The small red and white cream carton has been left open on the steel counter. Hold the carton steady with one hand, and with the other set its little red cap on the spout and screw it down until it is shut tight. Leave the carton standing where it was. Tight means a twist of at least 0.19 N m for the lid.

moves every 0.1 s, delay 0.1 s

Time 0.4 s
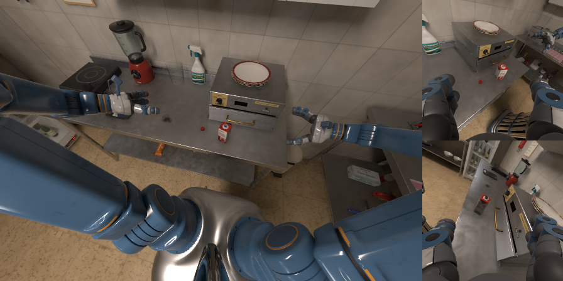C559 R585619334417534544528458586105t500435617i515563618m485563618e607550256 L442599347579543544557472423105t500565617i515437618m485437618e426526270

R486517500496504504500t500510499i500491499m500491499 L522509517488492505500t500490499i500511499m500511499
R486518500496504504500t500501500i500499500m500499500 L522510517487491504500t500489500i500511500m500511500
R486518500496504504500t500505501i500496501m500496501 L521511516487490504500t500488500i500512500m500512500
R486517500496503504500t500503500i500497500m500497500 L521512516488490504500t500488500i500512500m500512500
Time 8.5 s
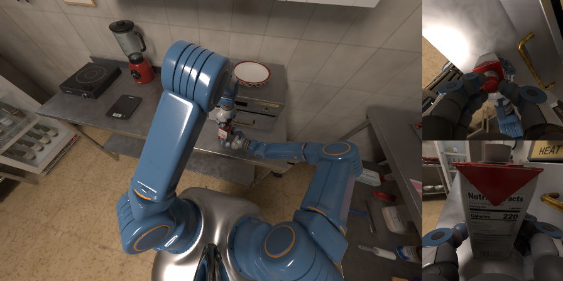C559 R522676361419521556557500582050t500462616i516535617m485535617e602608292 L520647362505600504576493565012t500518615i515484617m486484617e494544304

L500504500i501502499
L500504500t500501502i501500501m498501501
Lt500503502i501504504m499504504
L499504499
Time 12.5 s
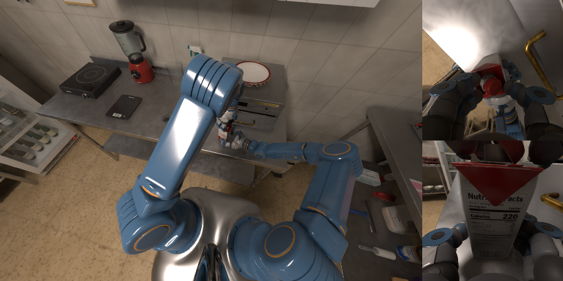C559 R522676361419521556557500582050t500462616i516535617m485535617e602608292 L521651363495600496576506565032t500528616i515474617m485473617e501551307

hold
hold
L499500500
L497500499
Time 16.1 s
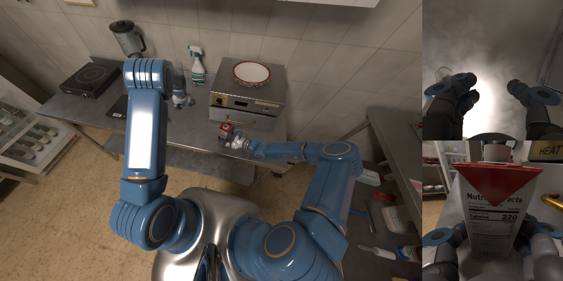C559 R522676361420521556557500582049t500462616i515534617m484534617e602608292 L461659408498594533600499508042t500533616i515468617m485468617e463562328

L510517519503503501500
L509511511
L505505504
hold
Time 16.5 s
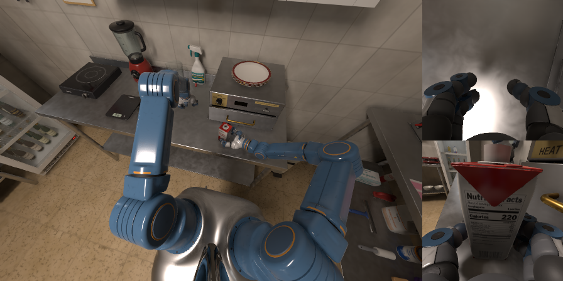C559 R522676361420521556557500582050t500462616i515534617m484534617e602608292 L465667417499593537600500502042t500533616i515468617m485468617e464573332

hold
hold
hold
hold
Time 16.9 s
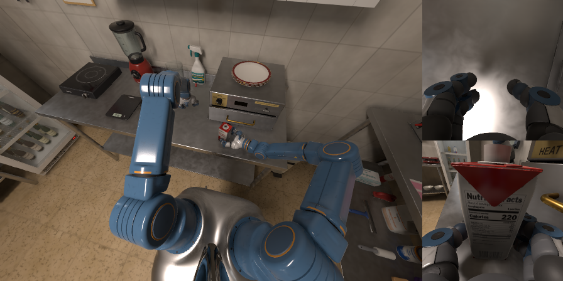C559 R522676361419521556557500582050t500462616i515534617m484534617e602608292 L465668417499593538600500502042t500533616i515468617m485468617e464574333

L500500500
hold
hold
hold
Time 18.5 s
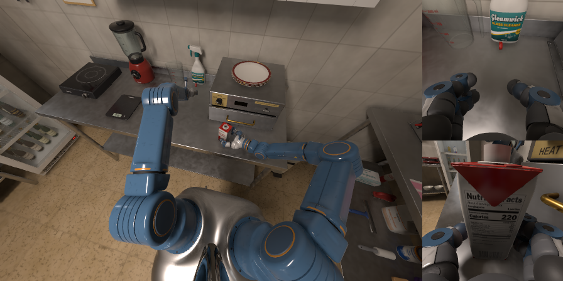C559 R522676361420521556557500582049t500462616i515534616m484534616e602608292 L463665444503557582600499497042t500533616i515468617m485468617e459589336

Re500501500 L498502522515501500500e499540501
L498501516510501500500
L499500508505501500500
L500500502502500500500
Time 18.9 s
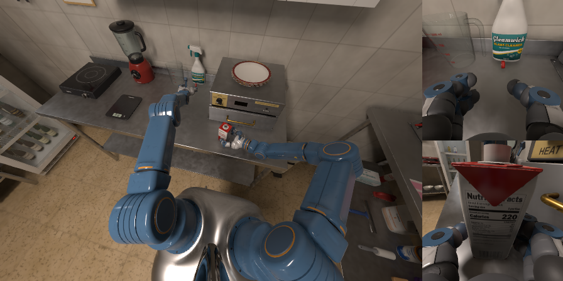C559 R522676361420521556557500582050t500462616i515534617m485535617e602608292 L462666454504539592600500495042t500533616i515468617m485468617e458606337

hold
hold
L499496489t500503500i500498500m500497500
L497492477t500509500i500492500m500491500
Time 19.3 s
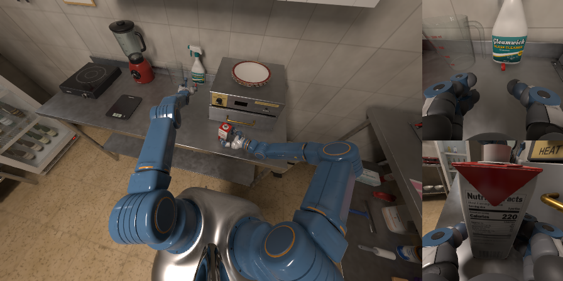C559 R522676361419521556557500582050t500462616i515534617m485535617e602608292 L462666455504537593600500495042t500533616i515468617m485468617e458608337

L497488465t500514500i500486500m500486500
Rt500508498i499493498m499493498 L497487455t500518500i500482500m500482500
Rt500503499i500497499m500497499 L498485450
R500499500t500499500i500501500m500501500 L499484449t500509500e497453488
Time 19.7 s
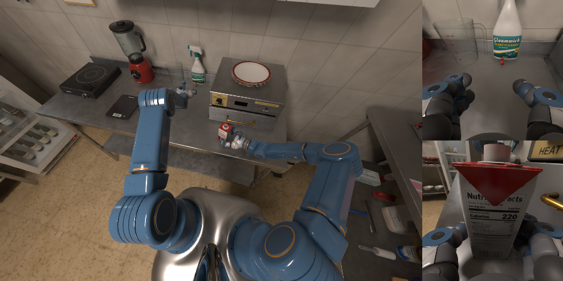C559 R522676361419521556557500582050t500462616i515534617m485535617e602608292 L461661441504537593600500495064t500544616i515458618m485458618e455586336

Rt500499500 L502484448499503500500e495456485
Rt500499500i500502500m500502500 L505484447498506500500e490460483
Rt500498500i500502500m500502500 L508484448498509501500
R500499499t500496500i500505500m500505500 L510484449498511501500
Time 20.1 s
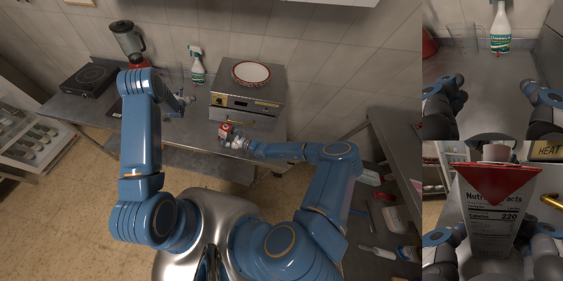C559 R522676361419521556557500582054t500460616i515536617m485536617e602608292 L461654418508538592600500491081t500553616i515449618m485449617e452567329

R506498495t500489500i500512500m500512500 L514485449498511500500
R514497490t500485500i500516500m500516500 L517485450497511500500
R524495483t500488500 L521486451497512501500
R532492478t500493500 L525487452498512501500e498477483
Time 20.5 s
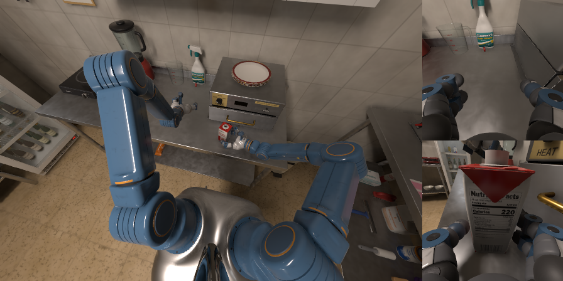C559 R527675358420521556557500582075t500450616i515547618m485547618e606605288 L467647393523542588597501474082t500553616i515449618m485449617e446550318

R536489476 L529488454499512500500e502481485
R536487476 L532490456498512500500
R535487476 L535493459498512500500
R533485477 L538494462499511500500
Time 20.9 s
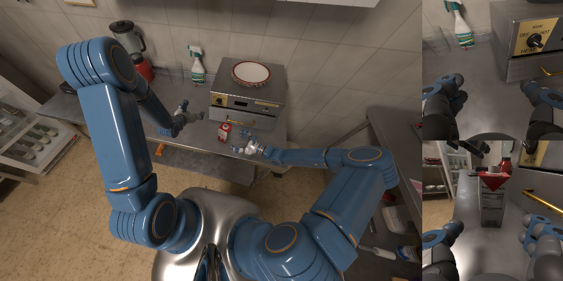C559 R540671348420521556557500582085t500445616i515553617m485553617e612598281 L478643376536544582591501460082t500553616i515449618m485449617e446544314

R528486481 L541496465499511500500
R521489486 L544499468499510500500
R511494492 L546504472500507500500
L547508476e538508511
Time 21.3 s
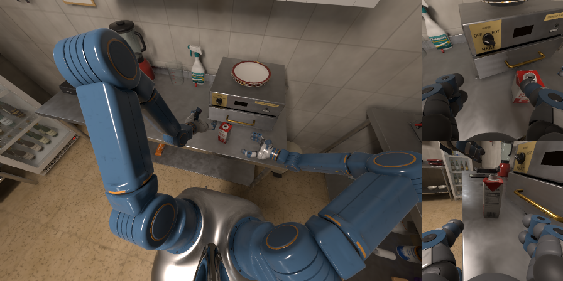C559 R552665340420521556557500582085t500445616i515553617m485553617e616589273 L495641360548545575584500446082t500553616i515449618m485449617e451542312

L540511483e538510511
L529512489
L515508494
L505502498
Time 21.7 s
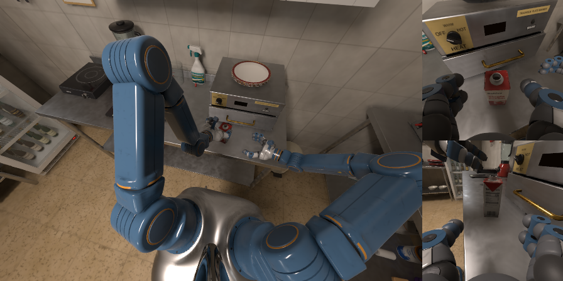C559 R553665339420521556557500582085t500445616i515553617m485553617e616588272 L512645352550545574582501443082t500553616i515449618m485448617e466546316

hold
hold
L501505502
L501510505
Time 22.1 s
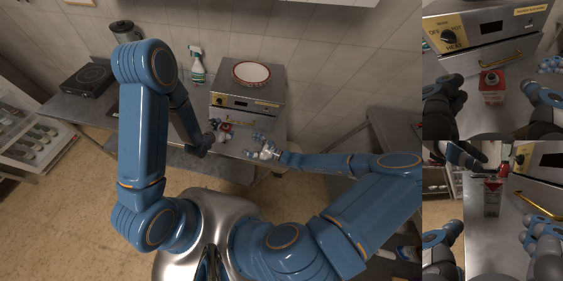C559 R553665339419521556557500582085t500445616i515553617m485553617e617588273 L514646352550545574582500443082t500553616i515449618m485448617e468548318

L503515507
L504519508
L505522509500501500500
L505521508t500498500i500502500m500503500
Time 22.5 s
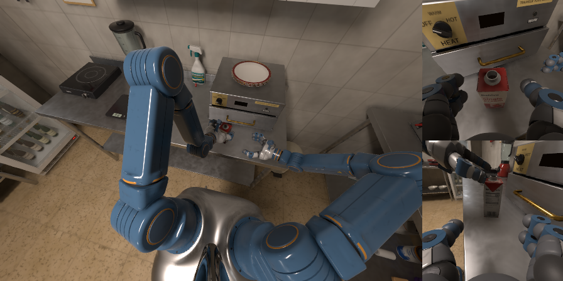C559 R553665339420521556557500582085t500445616i515553617m485553617e617588273 L515652355550545574582500443082t500553616i515449618m485448617e470553321

L503517506t500496500i500505500m500505500
L502512504
R500499499 L501506502t500496500i500505500m500505500
Lt500496500i500505500m500505500
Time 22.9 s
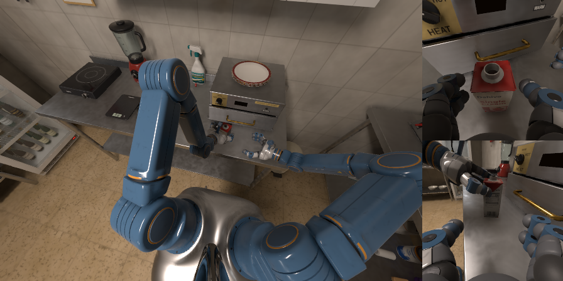C559 R553665339420521556557500582085t500445616i515553617m485553617e617588272 L517660358551545573582500443076t500550616i515452618m485452617e472561326

Lt500496500i500505500m500505500
Lt500495500i500505500m500505500
Lt500495500i500505500m500505500
Lt500495500i500505500m500505500
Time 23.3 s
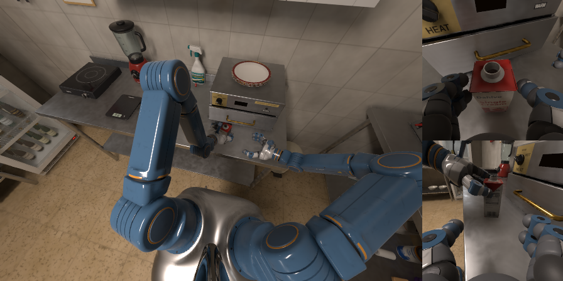C559 R553665339420521556557500582085t500445616i515553617m485553617e617588272 L517661358551545573582500443067t500546616i515456618m485456617e472561326

Lt500495500i500505500m500505500
Lt500495500i500505500m500505500
Lt500495500i500505500m500505500
Lt500495500i500505500m500505500
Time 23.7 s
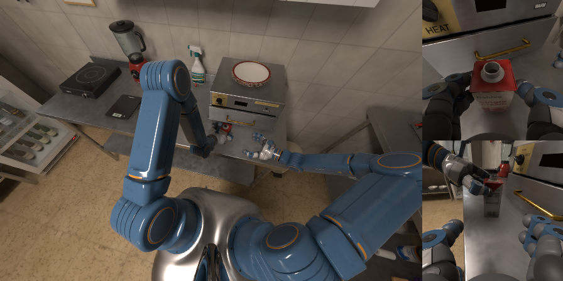C559 R553665339419521556557500582085t500445616i515553617m485553617e617588272 L517661358551545573582500443057t500541616i515461618m485461617e472561326

Lt500499500i500505500m500505500
Li500501500m500503500
L500498500t500496499i500503499
L500495499t500491498i500505499m500504499
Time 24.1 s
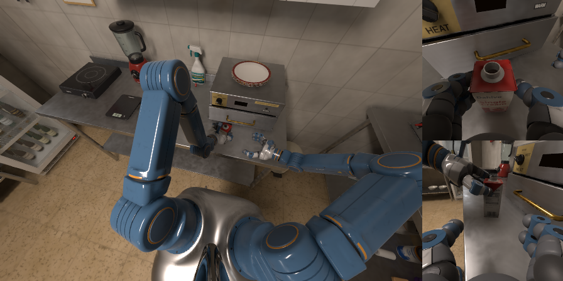C559 R553665339419521556557500582085t500445616i515553617m485553617e617588272 L517661358551545573582500443052t500539616i515465618m485465618e472561326

L500491499t500488497i500507498m500507498
L500489499i500507498m501507498
L500491500t500490497i500509497m501509497
Lm501509498
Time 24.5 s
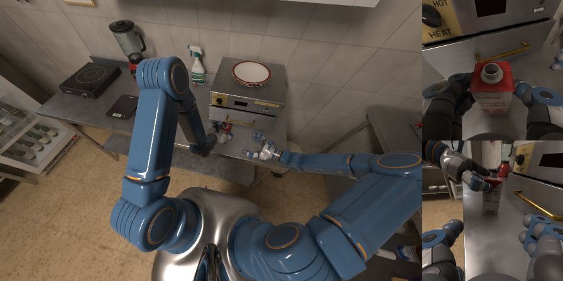C559 R553665339419521556557500582085t500445616i515553617m485553617e617588272 L517658358551545573582500443049t500536616i515465618m484465618e471558324

Li500509498
hold
L499499499
L494497501e498496498
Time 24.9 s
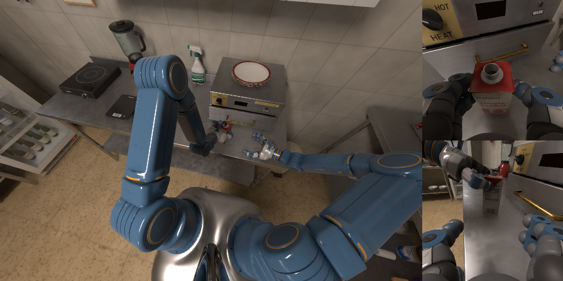C559 R553665339419521556557500582085t500445616i515553617m485553617e617588272 L517657358551545573582500443048t500536616i515465617m484465617e471557324

L487495503e492494497
L476493506500497500500e485493497
L466493510500493500500e480492497
L461493513500491500500e479492496
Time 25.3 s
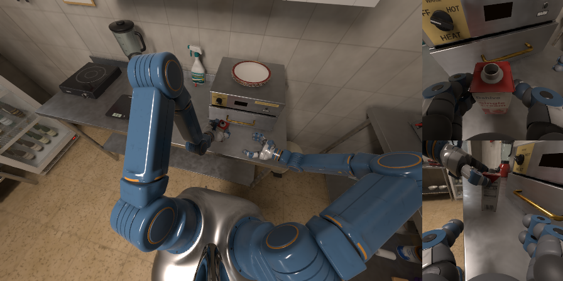C559 R553665339419521556557500582085t500445616i515553617m485553617e617588272 L509655360548545575584500445048t500536616i515465618m484466618e465554323

L460494514500490500500e480493496
L460495517500489500500e482495496
L461496520500489500500e484496497
L463497523500489500500
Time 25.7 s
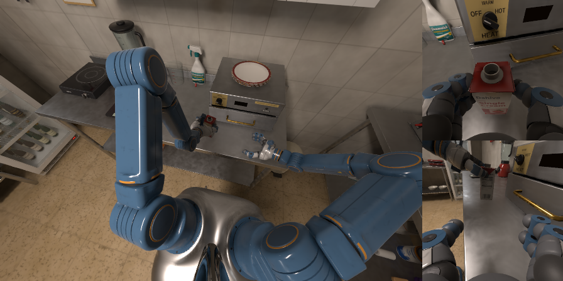C559 R553665339419521556557500582085t500445616i515553617m485553617e617588272 L494653366538545581590500457048t500536616i515465618m484466618e459552322

L465496525501489500500
L468498528501489500500
L472498532501489500500
L476498535502489500500
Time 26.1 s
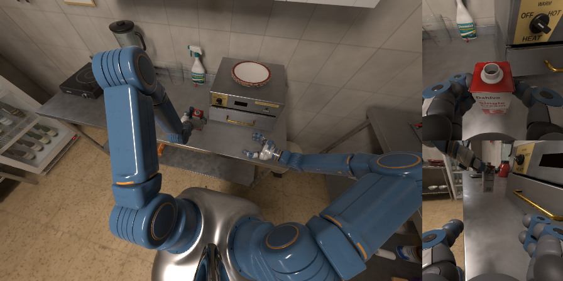C559 R553665339420521556557500582085t500445616i515553617m485553617e617588272 L479652378524545586596500472048t500536616i515465618m484466618e453552321

L480498537502489500500
L485499540501489499500t500491498m502509498
L490498542502490499500e511511508
L494499542501494500500e511513508
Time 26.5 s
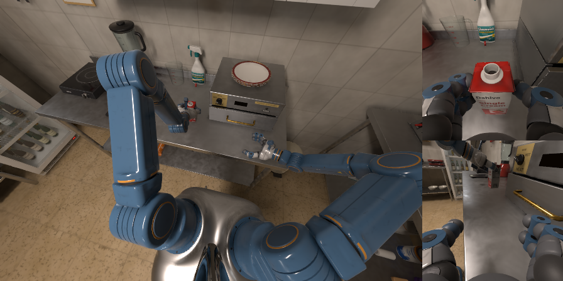C559 R553665339420521556557500582085t500445616i515553617m485553617e617588272 L470652395510543590599500489048t500536616i515465618m484466618e453556323

L497498542501497500500
L499498542
L501499542
L503499542
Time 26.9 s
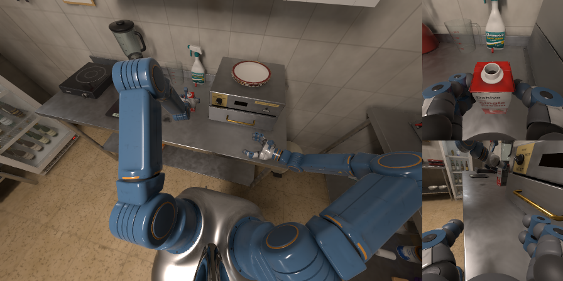C559 R553664339420521556557500582085t500445616i515553617m485553617e617588272 L468652416504542591600500495048t500536616i515465618m484466618e457564328

L504498539
L503498528
L502498517
L502498507
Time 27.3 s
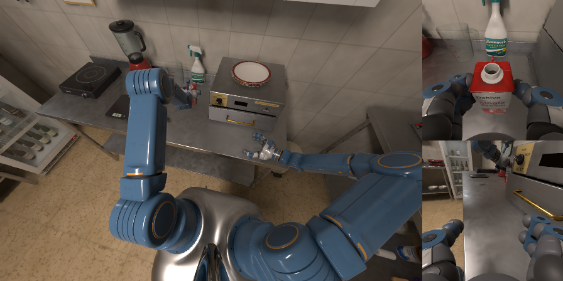C559 R553665339420521556557500582085t500445616i515553617m485553617e617588272 L469652430504542591600500495048t500537616i515465618m484466618e458570331

L501499501
hold
hold
hold
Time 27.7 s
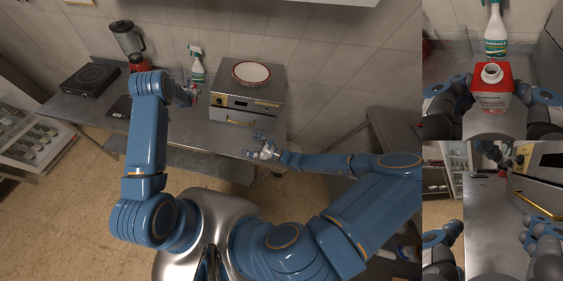C559 R553665339420521556557500582085t500445616i515553617m485553617e617588272 L470652432504542591600500495048t500537616i515465618m484466618e459571332

hold
L500498499
hold
L500498499
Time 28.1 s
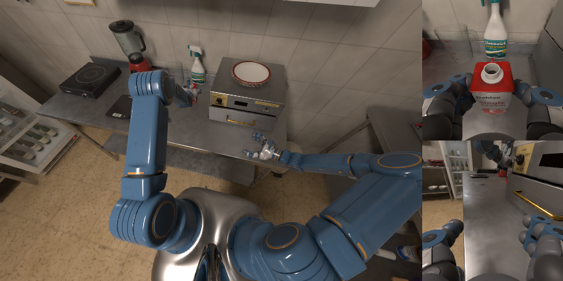C559 R553665339419521556557500582085t500445616i515553617m485553617e617588272 L470652432505542591600500495048t500537616i515465618m484466618e459571332

hold
hold
hold
L500498499
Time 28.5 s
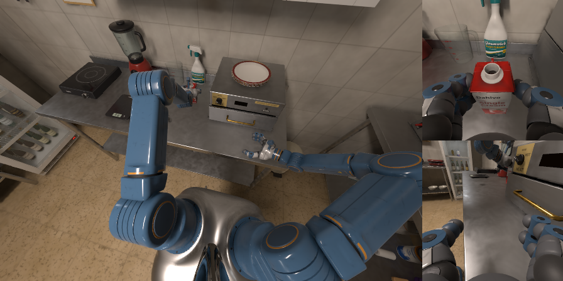C559 R553665339420521556557500582085t500445616i515553617m485553617e617588272 L470652432505542591600500495048t500537616i515465618m484466618e459571332

Re499499501 Le503499499
Re498499500 Le503500498
Re499500499 Le501502497
Re499500497 Le499502497
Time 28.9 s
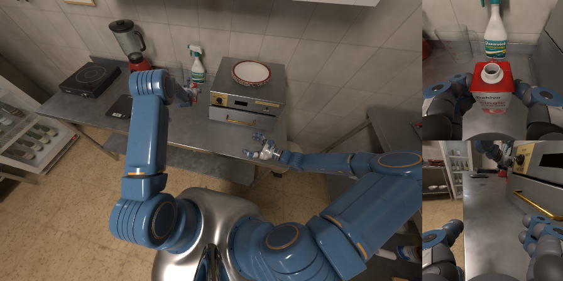C559 R553663339420521556557500582085t500445616i515553617m485553617e616586272 L470650432505542591600500495048t500537616i515465618m484466618e459570331

R500498499e499500497 Le499502496
Re499501497 Le500503495
Re498502496 Le500503495
R500499500e498501496 Le500504494
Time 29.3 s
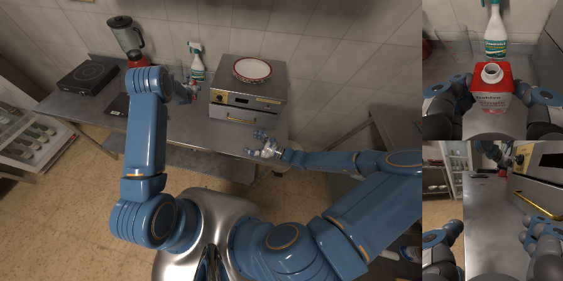C559 R553658339420521556557500582085t500445616i515553617m485553617e616582271 L470645432505542591600500495048t500537616i515465618m484466618e459567330

Re497502496 Le500504494
Re497502495 Le499505493
Re497502494 Le499506493
Re496502494 L501498499e500507492
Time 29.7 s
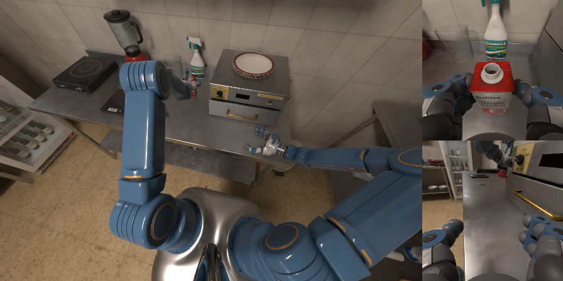C559 R553651339420521556557500582085t500445616i515553617m485553617e615576269 L470638432504542591600500495048t500537616i515465618m484466618e459562327

Re495502494 Le500507492
Re495502494 Le500508492
Re495503493 Le501508492
Re494503493 Le501509492
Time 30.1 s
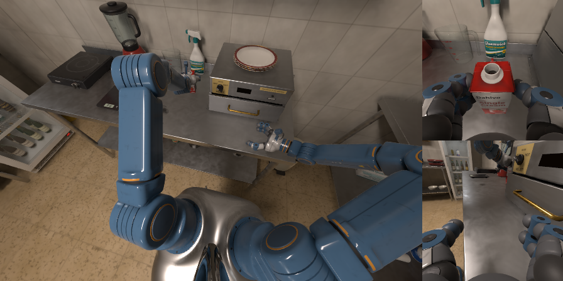C559 R553642339420521556557500582085t500445616i515553617m485553617e613568267 L470629432505542591600500495048t500537616i515465618m484466618e459556324

Re494503493 Le500510492
Re493504493 Li501509498m502509497e500510492
Re493504492 Le501510492
Re493504492 Le502510492
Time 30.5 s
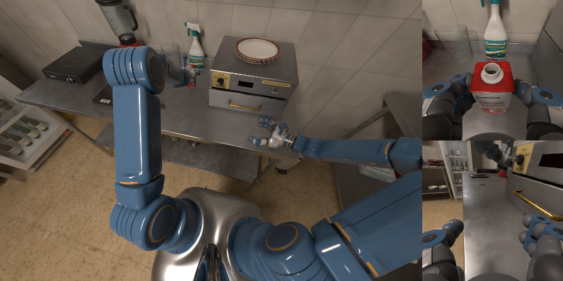C559 R553633339420521556557500582085t500445616i515553617m485553617e610560264 L470620432505542591600500495048t500537616i515466618m484466618e459551321

Re493504492 Le502511492
Re492505492 Le501511492
Re492506492 Le502512492
Re492506492 Le502512493
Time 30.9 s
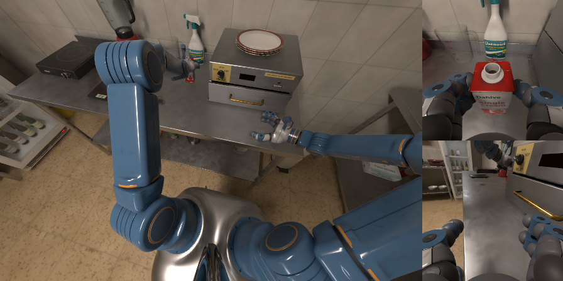C559 R553624339420521556557500582085t500445616i515553617m485553617e607553260 L470610432505542591600500495048t500537616i516466618m485466617e460547317

Re492506492 L500499499e502512493
Re491506492 Le502513493
Re491507492 Le503513493
Re493506493 L500499500e503511495
